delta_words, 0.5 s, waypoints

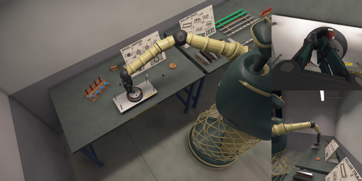R -200 1328 890, 0 100 1, 93 0 37, 14. Base. Camera 2289, -9 83 55, 99 11 0

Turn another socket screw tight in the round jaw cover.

R left 11 near 11 ccw 60 B500500500
